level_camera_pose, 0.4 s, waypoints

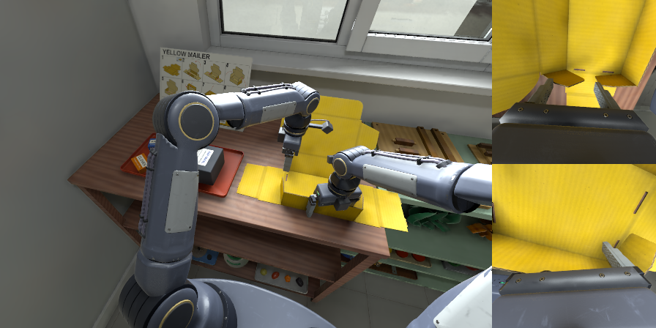R 257 582 328, 2 100 0, 99 -2 12, 110. L 144 505 483, 1 100 2, -27 3 -96, 81. Base. Head 18 48. Camera 595, 0 74 67, 100 0 0
R564645332502600500599498512110 L536626371501600502473503404081 B500500500 E500500

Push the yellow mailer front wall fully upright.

R564648333500600500599500511110 L533628360500600500472500404080 E499500
